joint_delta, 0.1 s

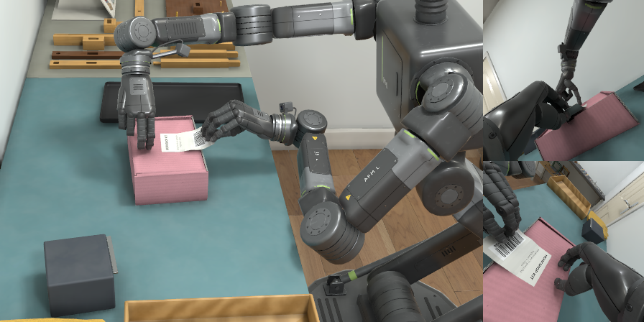R joints 90 6 -66 40 99 -80 -64, 630 6 868, 4 0 -100, -7 100 0, 23, tips 15 28 125, 24 67 126, 6 65 125, -10 40 66, -21 39 60. L joints 52 17 -84 117 -52 -94 78, 491 -10 875, 87 3 -50, -50 -2 -87, 0, tips 15 -40 124, 22 -51 126, 4 -52 125, -12 -49 121, -27 -49 109. Torso joints 194. Base. Camera 611 1386 1722, -12 -83 -55, -99 10 5

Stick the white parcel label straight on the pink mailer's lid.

R496502500502499501498504t500497500i501502500m500500500r500500499l500500500 L500500500501500500500500t501488496i499508497m500502499r500500500l500500500 B500500500
